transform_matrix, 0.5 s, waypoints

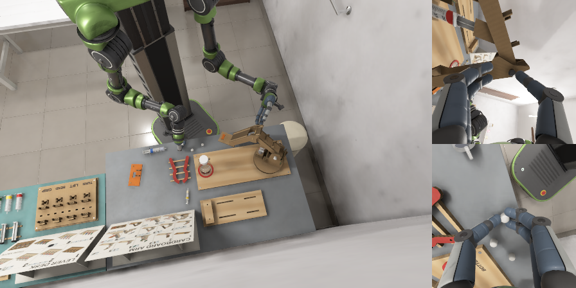R 329 -172 816, 0 0 -100, -72 70 0, 5, tips 0 -13 144, 12 9 146, -12 9 146. L 566 165 1047, 50 -86 -2, 23 11 97, 38, tips 0 29 146, 12 -27 147, -12 -27 147. Base. Camera 853 -328 2096, -29 22 -93, 63 78 -1
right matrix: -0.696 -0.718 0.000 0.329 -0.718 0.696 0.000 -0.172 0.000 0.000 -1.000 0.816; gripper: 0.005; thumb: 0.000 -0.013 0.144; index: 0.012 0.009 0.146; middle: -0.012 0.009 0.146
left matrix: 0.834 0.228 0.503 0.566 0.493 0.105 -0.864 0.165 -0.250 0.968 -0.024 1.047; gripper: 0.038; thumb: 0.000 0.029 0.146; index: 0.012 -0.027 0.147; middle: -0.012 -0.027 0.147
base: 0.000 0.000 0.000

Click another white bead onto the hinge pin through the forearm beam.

right matrix: -0.685 -0.728 -0.012 0.375 -0.721 0.675 0.157 -0.131 -0.106 0.117 -0.988 0.886; gripper: 0.000; thumb: 0.000 -0.005 0.142; index: 0.012 0.003 0.144; middle: -0.012 0.003 0.144
left matrix: 0.846 0.230 0.480 0.553 0.464 0.125 -0.877 0.168 -0.262 0.965 -0.001 1.051; gripper: 0.022; thumb: 0.000 0.019 0.145; index: 0.012 -0.018 0.146; middle: -0.012 -0.018 0.146
base: 0.000 0.001 0.000
